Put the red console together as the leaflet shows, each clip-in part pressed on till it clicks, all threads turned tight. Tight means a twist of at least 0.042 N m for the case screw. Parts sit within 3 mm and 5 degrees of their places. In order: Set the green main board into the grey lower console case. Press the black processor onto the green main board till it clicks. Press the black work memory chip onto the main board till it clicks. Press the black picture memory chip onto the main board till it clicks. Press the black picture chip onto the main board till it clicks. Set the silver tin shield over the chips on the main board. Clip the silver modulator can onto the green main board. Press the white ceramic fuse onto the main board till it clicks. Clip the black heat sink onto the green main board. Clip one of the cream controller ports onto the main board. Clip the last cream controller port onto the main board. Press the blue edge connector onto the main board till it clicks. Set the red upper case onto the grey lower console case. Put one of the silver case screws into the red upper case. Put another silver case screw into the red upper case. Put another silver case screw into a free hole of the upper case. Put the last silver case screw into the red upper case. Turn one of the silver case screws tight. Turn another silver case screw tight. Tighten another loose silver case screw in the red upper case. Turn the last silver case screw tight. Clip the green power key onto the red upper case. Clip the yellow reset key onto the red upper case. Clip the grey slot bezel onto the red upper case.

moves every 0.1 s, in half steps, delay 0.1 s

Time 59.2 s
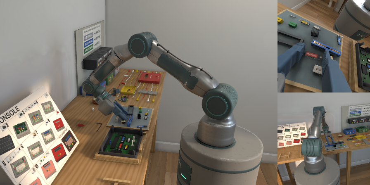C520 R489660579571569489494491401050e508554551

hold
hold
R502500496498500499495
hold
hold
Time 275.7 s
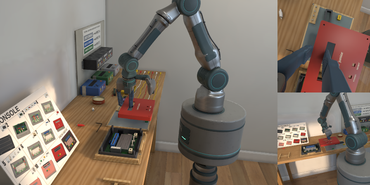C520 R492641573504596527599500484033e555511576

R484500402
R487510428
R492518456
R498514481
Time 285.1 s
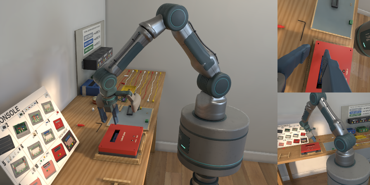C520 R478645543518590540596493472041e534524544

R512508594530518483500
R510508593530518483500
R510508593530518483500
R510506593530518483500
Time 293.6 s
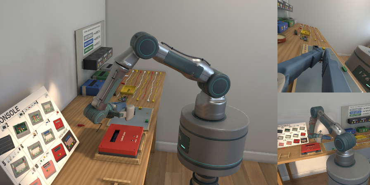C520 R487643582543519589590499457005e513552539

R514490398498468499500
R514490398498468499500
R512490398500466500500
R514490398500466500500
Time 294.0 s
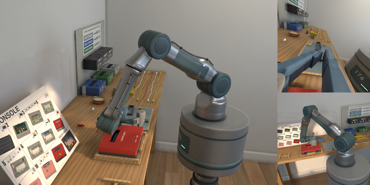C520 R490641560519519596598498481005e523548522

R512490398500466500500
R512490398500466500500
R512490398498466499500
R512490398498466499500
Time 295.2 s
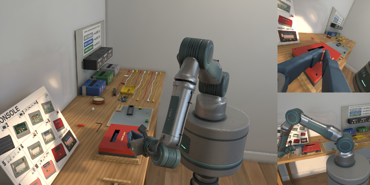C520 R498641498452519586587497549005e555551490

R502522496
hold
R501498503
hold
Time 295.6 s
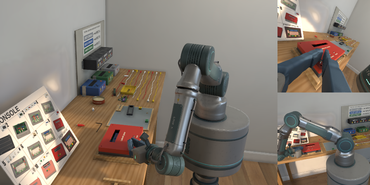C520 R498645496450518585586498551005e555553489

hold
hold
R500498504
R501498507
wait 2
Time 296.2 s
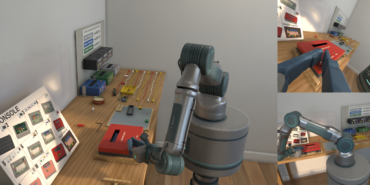C520 R498645497450519585586498551005e555553489

hold
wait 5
R506502501
R511506501
R510504502
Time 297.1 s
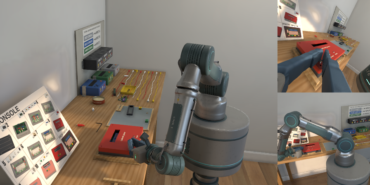C520 R499646497450519585586498551005e555554489

hold
R501498503
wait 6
R501500503
R503504503
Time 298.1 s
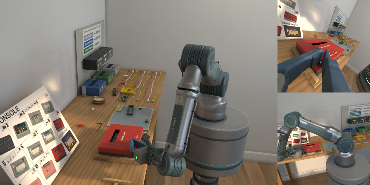C520 R499646497450519585586498551005e555554488

R503504503
R502502501
R502500501
hold
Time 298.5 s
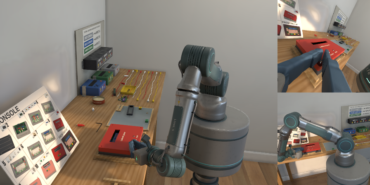C520 R499647497450519585586498551005e555555488

R501498503
hold
R501498503500500500507
hold
hold
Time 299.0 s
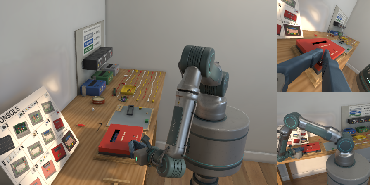C520 R499648497450518585586498551005e555555488

hold
hold
R503496503
R503494503
R504486502
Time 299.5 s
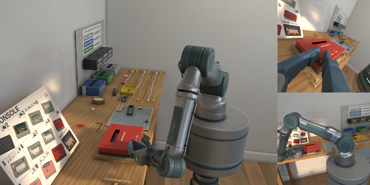C520 R499648497450518585586498551013e555555488

R501476503
R500460513500504500500
R499452530500510500529
R495458564498520499500
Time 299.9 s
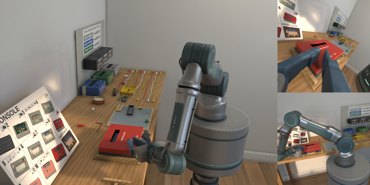C520 R499642499452518586587498549013e555549491

R492474593500528500500
R489488609500534500500
R491500610500536500500
R492504613500536500500
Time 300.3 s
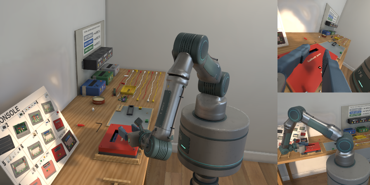C520 R497637518470519594595498530042e545545501

R492506613502536501500
R491504610502534501500
R491506610500534500500
R491506610499534502500
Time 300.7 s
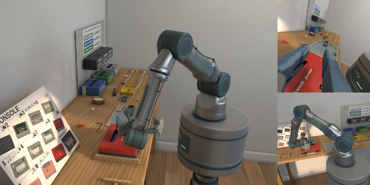C520 R494639541495518598600498505042e532545513

R491506610499536502500
R492504609500536500500
R492504609500534500500
R490506608500534500500
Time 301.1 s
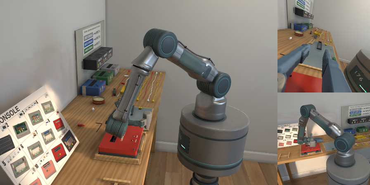C520 R491641564521519596598498479042e520547529

R490506608500534500500
R490506608500534500500
R490504608500532500500
R489506605500532500500
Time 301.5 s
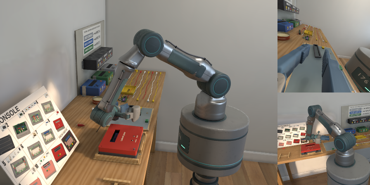C520 R488642587545519587589498454042e510552547

R489506605502534501500
R490508603502534501500
R490512601500532500500
R492522584500526500500
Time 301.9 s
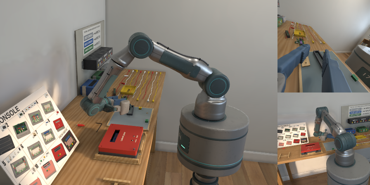C520 R485645609566519573574498433042e503560567

R493530563502518501500
R497536534502510501500
R500538515
R500524504
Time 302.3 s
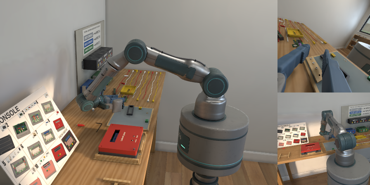C520 R484651621575519563565498424042e500570575

hold
R501498498499500502500
hold
hold
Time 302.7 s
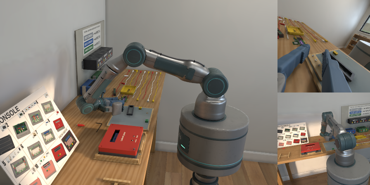C520 R483654621575519563565498424042e499571576

hold
R503496497
hold
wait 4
R501506498500500500470
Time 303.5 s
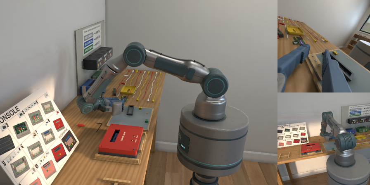C520 R483654621575519564565498424042e499570575

R499516497
R499518497
R501512498
R500504500
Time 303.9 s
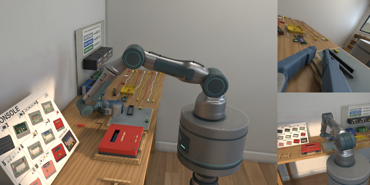C520 R483657621575519563565498424012e498574575

hold
hold
R503498499500500500497
hold
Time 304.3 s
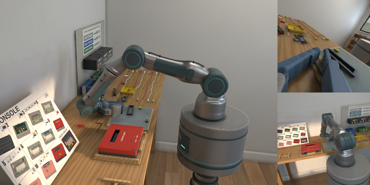C520 R483658621575519563565498424012e498574575

hold
hold
hold
R503500499
R503502499
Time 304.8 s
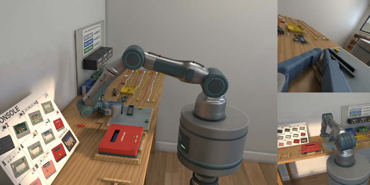C520 R483658621575519563565498424008e498574575

hold
hold
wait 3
R503500499500500500497
hold
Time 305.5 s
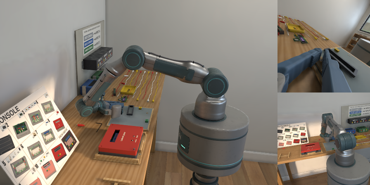C520 R483658621575519564565498424008e498575575

hold
hold
hold
hold
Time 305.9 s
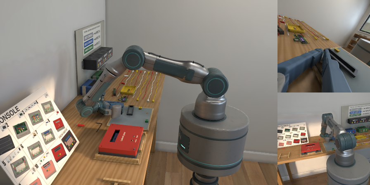C520 R483658621575519564565498424004e498575576

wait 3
R501498498
R501494498
R503492499
R503492499
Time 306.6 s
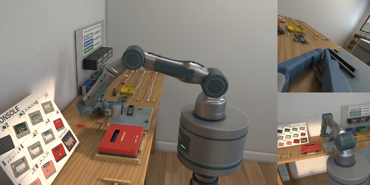C520 R483657621575519564565498424004e498574576

R503494499
hold
hold
hold
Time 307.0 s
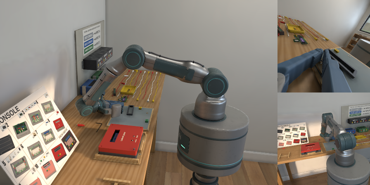C520 R483657621575519563565498424004e498574576

hold
hold
R503496495
hold
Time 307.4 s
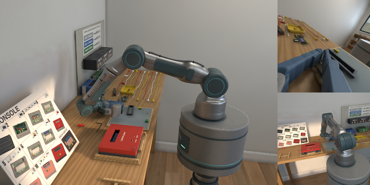C520 R483657621575519564565498424004e499574575

hold
R503498497
hold
hold
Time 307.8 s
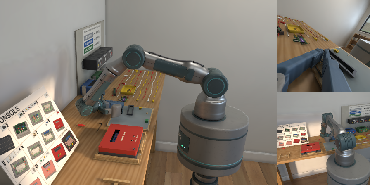C520 R483657621575519564565498424004e499573575

hold
hold
hold
hold
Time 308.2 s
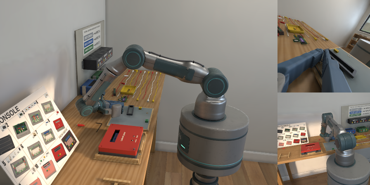C520 R483657621575519564565498424004e499573575

hold
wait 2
R502494496
R502490496
R501484498
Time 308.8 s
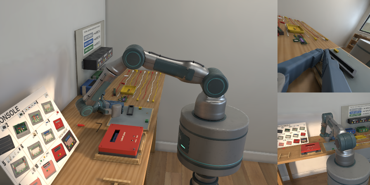C520 R483656621575519564565499424001e499573575

R505482498500500500507
R511466494
R512470492500498500500
hold
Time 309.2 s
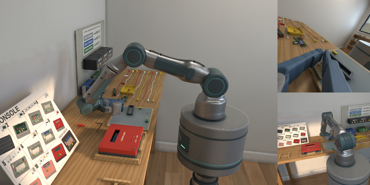C520 R484652620575519564565498424004e500568574

hold
hold
R503496499
hold
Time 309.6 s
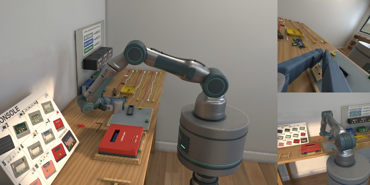C520 R484651620574519564566498425004e500568574

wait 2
R503498499500498500520
R504498500500490500500
R504496502502482501500
R505496504502474501500
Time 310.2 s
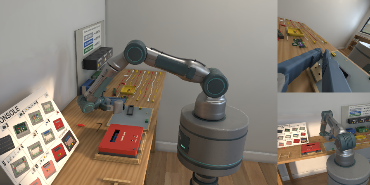C520 R484651620571519568569498428023e501566573

R504498506502468501500
R506502507502464501500
R505504504502466501500
R504510502500474500500
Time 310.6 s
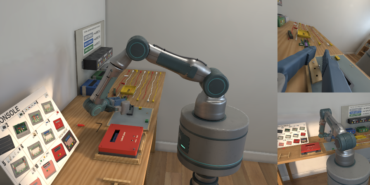C520 R485652622553518583584500446024e503560568

R502514501500484500500
R502510501500492500500
hold
hold
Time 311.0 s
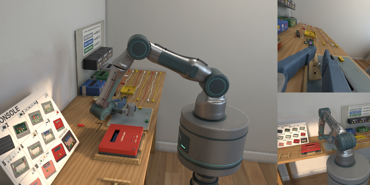C520 R485654622544517588589499455024e503559566

hold
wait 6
R503502499500504500489
R503506499502508501500
R503508499502510501500
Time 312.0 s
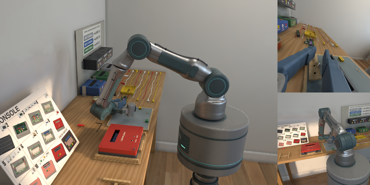C520 R485655622546517587588500453023e503561567

R503508499499510502500
R503510499
R503510499500502500500
R503506499
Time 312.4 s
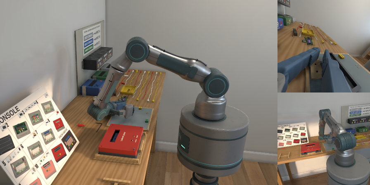C520 R485657622551518584586500448013e502564568

hold
hold
hold
hold
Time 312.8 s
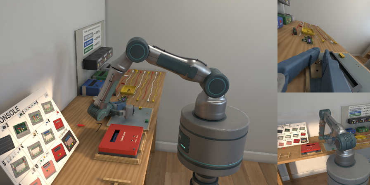C520 R485657622551519584586500448013e502563568

hold
R501498498
R499498497
R499500497
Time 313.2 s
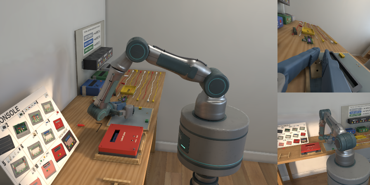C520 R485657622551519584586500448013e502563568

hold
hold
hold
hold
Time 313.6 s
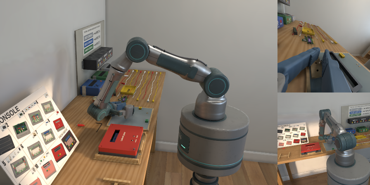C520 R485657622550519584586500449013e502563568

hold
hold
R499500497
R499498497
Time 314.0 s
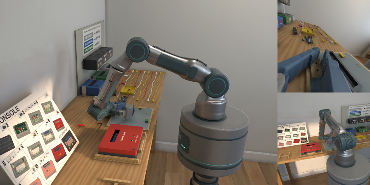C520 R485657622550519584586500449013e502563568

R499500497
hold
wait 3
R501500498505502498494
hold
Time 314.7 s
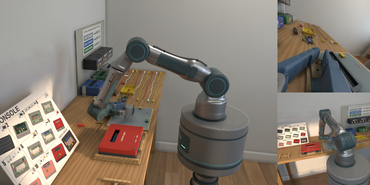C520 R485657622550519584586500449013e502563568

hold
hold
hold
hold
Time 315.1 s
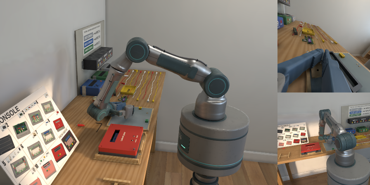C520 R485657622550519584586500449003e502563568

R501500498
R501498498
R501494498
R501490498
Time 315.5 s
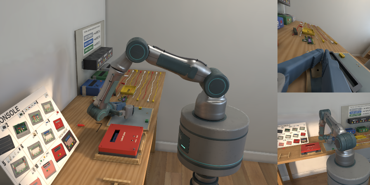C520 R485657622551518584586500448002e502564568

R503486499
R503484499
R503488499500500500500
hold
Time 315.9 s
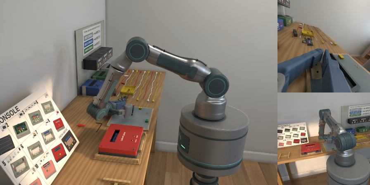C520 R485655622551517584586500448004e502562568

hold
hold
hold
R503504499
R503508499500500500520
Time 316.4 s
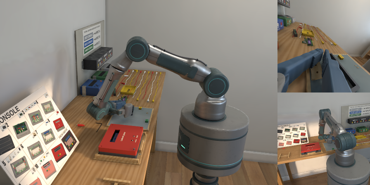C520 R485655622551517584586500448004e502563568

R503498499
R503484499
R503484499
hold
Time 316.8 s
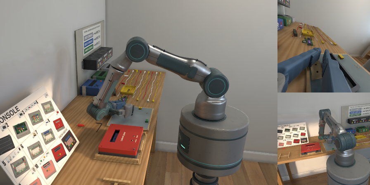C520 R485654622551518584586500448024e502562568

hold
R501494503500506500518
R502492505500514500500
R501490512497524501500
